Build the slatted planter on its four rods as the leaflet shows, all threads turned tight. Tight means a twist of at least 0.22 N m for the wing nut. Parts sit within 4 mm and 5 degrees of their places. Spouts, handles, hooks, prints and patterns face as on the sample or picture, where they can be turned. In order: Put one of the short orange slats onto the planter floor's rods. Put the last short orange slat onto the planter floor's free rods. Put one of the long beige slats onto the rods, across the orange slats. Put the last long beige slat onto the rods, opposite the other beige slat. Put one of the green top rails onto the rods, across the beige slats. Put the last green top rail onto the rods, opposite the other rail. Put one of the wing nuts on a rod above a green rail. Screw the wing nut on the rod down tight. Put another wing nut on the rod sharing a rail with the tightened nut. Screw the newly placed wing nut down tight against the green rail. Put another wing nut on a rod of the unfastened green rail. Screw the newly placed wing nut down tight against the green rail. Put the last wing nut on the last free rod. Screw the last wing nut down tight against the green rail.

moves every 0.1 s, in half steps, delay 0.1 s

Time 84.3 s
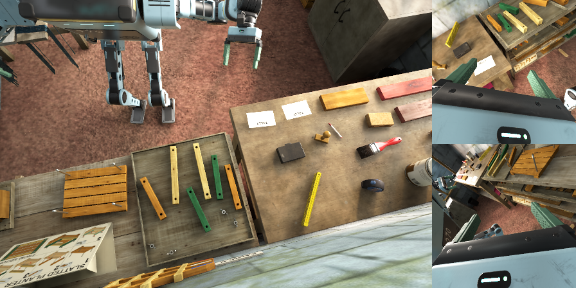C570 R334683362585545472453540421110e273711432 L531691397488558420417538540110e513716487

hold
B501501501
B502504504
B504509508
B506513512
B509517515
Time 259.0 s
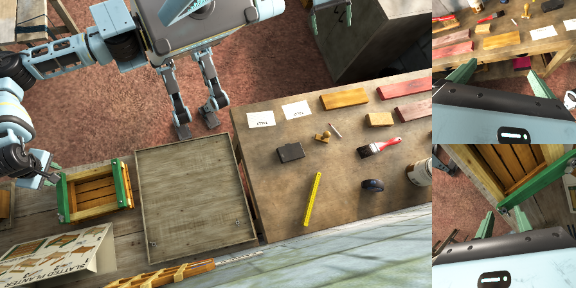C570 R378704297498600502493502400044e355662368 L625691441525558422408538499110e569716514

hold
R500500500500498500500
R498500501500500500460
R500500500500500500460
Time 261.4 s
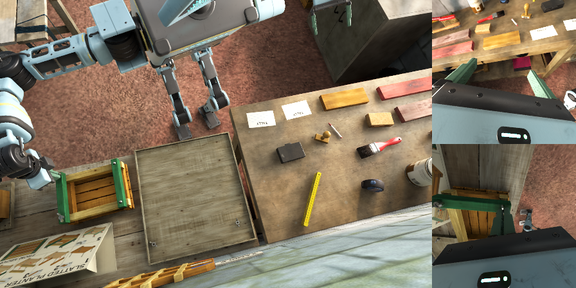C570 R379704297500600503451497587003e355662368 L625691441525558422408538499110e569716514

R497500499498612508500
R498500501498612508500
R498500501499612510500
R498500501501612509500e501504494 Le499500498
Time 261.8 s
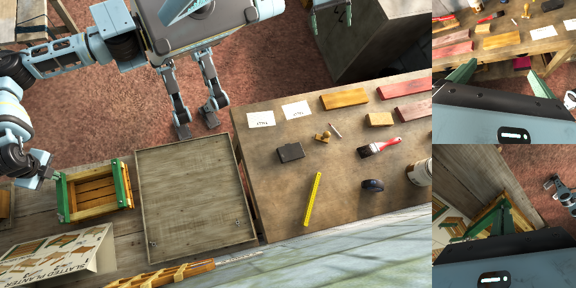C570 R379705297501600501531499595003e355662369 L625691441525558422408538499110e569716514

R498500501503604508500
R498500501503566505500
R498500501503524505500
hold
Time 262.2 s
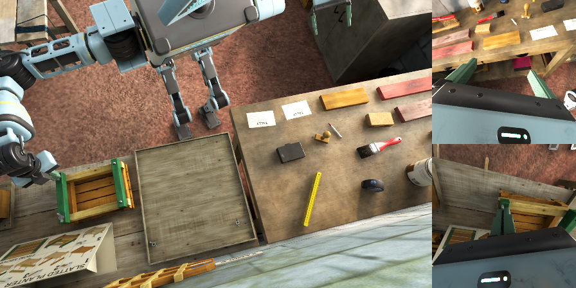C570 R379705296500600500580500561003e355662369 L625691441525558422408538499110e569716514

hold
R498500501504500502516
hold
hold
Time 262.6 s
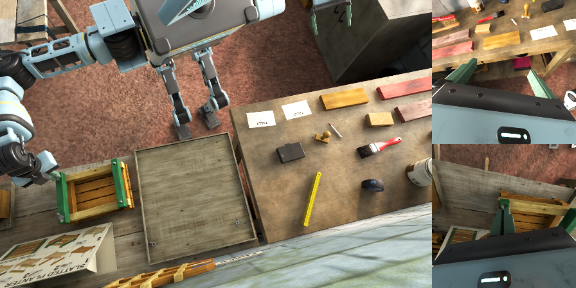C570 R378705297499600500580500560011e355662369 L625691441525558422408538499110e569716514

hold
R501502502
R501508502
R500516500
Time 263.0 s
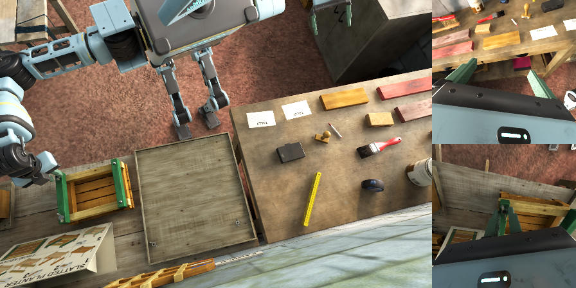C570 R378705297499600502580500560018e355662368 L625691441525558422408538499110e569716514

R500520500
R500520500
hold
hold
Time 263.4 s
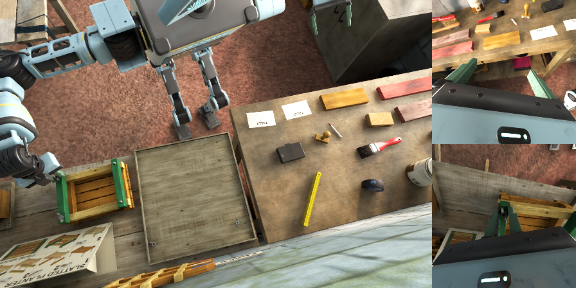C570 R379708297498600501580501560019e355662369 L625691441525558422408538499110e569716514

hold
R500492500
R500478500502500499525
R500478500
hold
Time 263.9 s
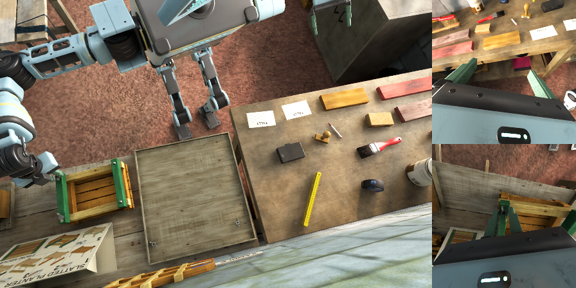C570 R378705297499600502580500560027e355662368 L625691441525558422408538499110e569716514

hold
hold
hold
R500500500502454499500
R500500500502406499500
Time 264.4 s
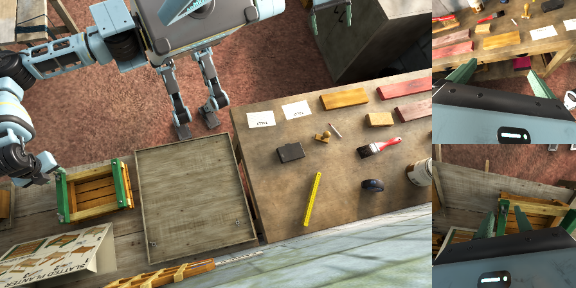C570 R378705297499600502578500563044e355662368 L625691441525558422408538499110e569716514

R500500500501388497500e499504498
R500500500501390497500
R499500498501390497500
R500500500502388499500
